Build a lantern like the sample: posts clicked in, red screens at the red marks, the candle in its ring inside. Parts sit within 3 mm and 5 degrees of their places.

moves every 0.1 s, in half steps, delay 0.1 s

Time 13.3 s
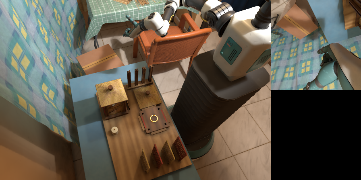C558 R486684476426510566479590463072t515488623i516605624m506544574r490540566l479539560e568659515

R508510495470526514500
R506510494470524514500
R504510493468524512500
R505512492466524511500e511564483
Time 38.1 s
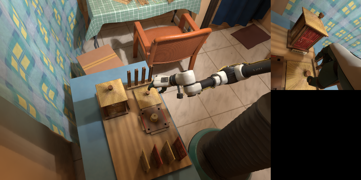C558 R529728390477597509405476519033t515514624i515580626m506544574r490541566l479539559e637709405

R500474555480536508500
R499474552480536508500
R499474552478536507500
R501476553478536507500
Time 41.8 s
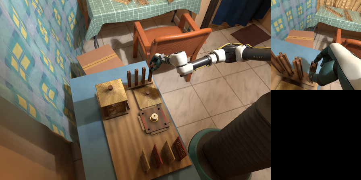C558 R527728434452587486472500596014t515526624i515566625m506544574r490541566l479539559e637691430

Rt500504500i500495500
Rt500504500i500495500
Rt500504500i501495500
Rt500504500i501495500
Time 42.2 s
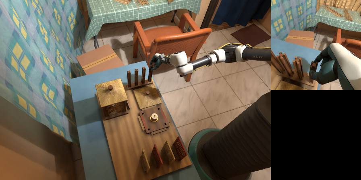C558 R527728434452587486472500596008t515530624i515561626m506544574r490541566l479539559e637691430

Rt500504499i501495499
Rt501514495i502486494m500500498r500500498l500501498
Rt502524490i504477489m500500497r500500497l501500497
Rt503527489i505475488m500500497l501501497
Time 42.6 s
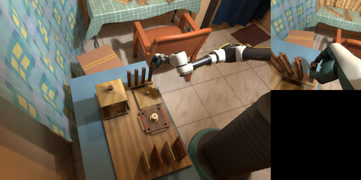C558 R527728434452587486472500596004t515532624i516558625m506544572r490541564l479539558e637691430

R501494498m500500497r500500497l501501497
R501484498m500500497r500500497
R501468496m500500497l500500498
R502442489m500500497r499500497l500500498
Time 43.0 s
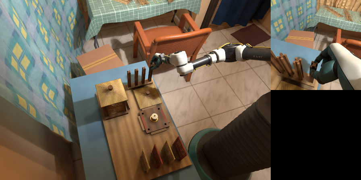C558 R527727433452587486472500596003t515533624i516558625m507544569r491541561l479540555e637690431

R500422478
R498416451m500500497r500501497l500501498
R497426421
R496446397m500500497r500501498l500501498
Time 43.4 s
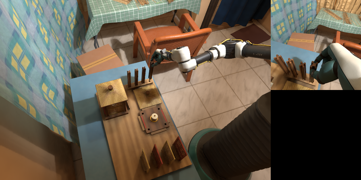C558 R527711425452587486473500596003t515533624i516558625m507544566r490541558l479541552e633688430

R493466386
R492484380
R492494380502500501500m500501498r500501499l500501499
R494502381
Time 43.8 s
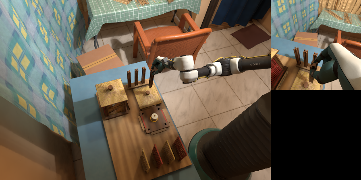C558 R526707405452587486472500596003t515533624i516558625m507544564r490542557l478541551e626700411

R496506382
R496508382
R496510382
R496512382
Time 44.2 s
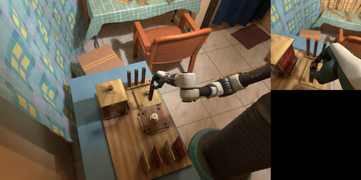C558 R524709378452587487472499596004t515533624i516558625m507545562r490542556l478542550e623707376

R495514384
R495518384
R496524390502500501500
R496534400
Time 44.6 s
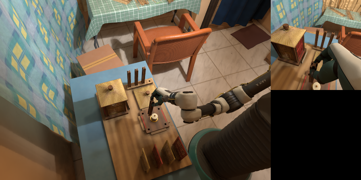C558 R523713355452587488473498596004t515533624i516558625m507545562r490542556l478542550e624706355

R498542415
R500538450
R501532479
hold
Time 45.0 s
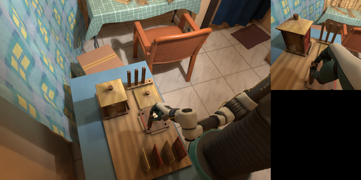C558 R523720343452587488472498596004t515533624i516558625m507545562r490542556l478542550e626704348

R504504501
R503496499
hold
hold
R503502495
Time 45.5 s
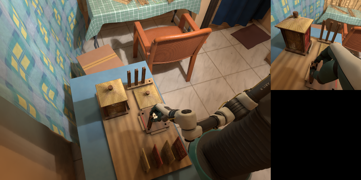C558 R523722344452587488472498596004t515533624i516558625m507545562r490542556l478542550e627705348

R505510492
R504516493
R502516497
R503510499t504525490
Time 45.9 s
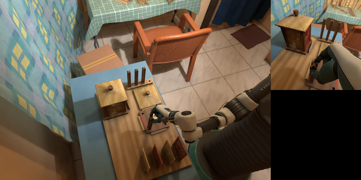C558 R523725342452587488472498596004t515533624i516558625m507545562r490542556l478542550e627705347

hold
hold
hold
hold
R502500501498500499500
